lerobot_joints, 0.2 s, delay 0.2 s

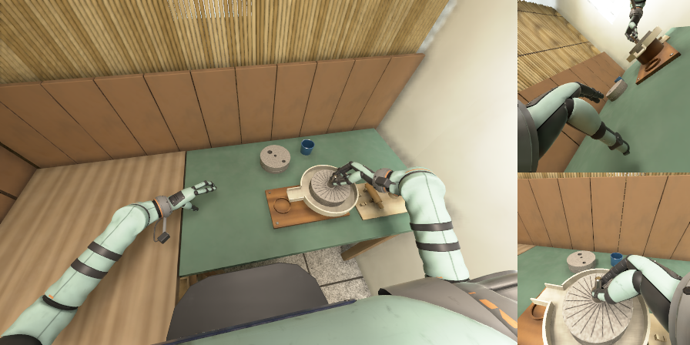R joints -10 30 20 123 89 -81 48, 371 -310 136, 11 68 -72, 99 -17 -1, 1, tips 13 30 105, 13 49 106, 5 38 54. L joints 9 39 -28 105 99 -37 -47, 417 109 63, 29 -50 -82, -41 71 -58, 81, tips 13 10 103, 18 -89 104, 3 -89 105. Torso joints 312. Base. Camera 96 -14 613, 58 -11 -81, -17 -98 1
{"right_j1.pos": -10.2, "right_j2.pos": 30.1, "right_j3.pos": 19.9, "right_j4.pos": 123.1, "right_j5.pos": 89.0, "right_j6.pos": -81.0, "right_j7.pos": 48.1, "right_grip.pos": 2, "right_thumb_x.pos": 13.4, "right_thumb_y.pos": 29.6, "right_thumb_z.pos": 104.9, "right_index_x.pos": 13.4, "right_index_y.pos": 49.3, "right_index_z.pos": 105.8, "right_middle_x.pos": 5.5, "right_middle_y.pos": 37.7, "right_middle_z.pos": 54.0, "left_j1.pos": 9.4, "left_j2.pos": 38.7, "left_j3.pos": -27.5, "left_j4.pos": 105.5, "left_j5.pos": 99.0, "left_j6.pos": -36.6, "left_j7.pos": -47.5, "left_grip.pos": 100, "left_thumb_x.pos": 12.7, "left_thumb_y.pos": 10.3, "left_thumb_z.pos": 103.3, "left_index_x.pos": 17.8, "left_index_y.pos": -89.0, "left_index_z.pos": 104.3, "left_middle_x.pos": 3.4, "left_middle_y.pos": -89.5, "left_middle_z.pos": 105.3, "t1.pos": 312.3, "forward.pos": 0.0, "left.pos": 0.0, "turn_left.pos": 0.0}

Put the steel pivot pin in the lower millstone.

{"right_j1.pos": -10.1, "right_j2.pos": 30.0, "right_j3.pos": 19.7, "right_j4.pos": 123.2, "right_j5.pos": 88.7, "right_j6.pos": -81.0, "right_j7.pos": 48.3, "right_grip.pos": 13, "right_thumb_x.pos": 12.9, "right_thumb_y.pos": 21.9, "right_thumb_z.pos": 104.9, "right_index_x.pos": 12.5, "right_index_y.pos": 56.2, "right_index_z.pos": 105.4, "right_middle_x.pos": 5.5, "right_middle_y.pos": 37.7, "right_middle_z.pos": 55.0, "left_j1.pos": 9.5, "left_j2.pos": 38.7, "left_j3.pos": -27.5, "left_j4.pos": 105.5, "left_j5.pos": 99.0, "left_j6.pos": -36.6, "left_j7.pos": -47.4, "left_grip.pos": 100, "left_thumb_x.pos": 12.7, "left_thumb_y.pos": 10.2, "left_thumb_z.pos": 103.3, "left_index_x.pos": 17.8, "left_index_y.pos": -89.0, "left_index_z.pos": 104.3, "left_middle_x.pos": 3.4, "left_middle_y.pos": -89.4, "left_middle_z.pos": 105.3, "t1.pos": 312.2, "forward.pos": 0.0, "left.pos": 0.1, "turn_left.pos": 0.0}
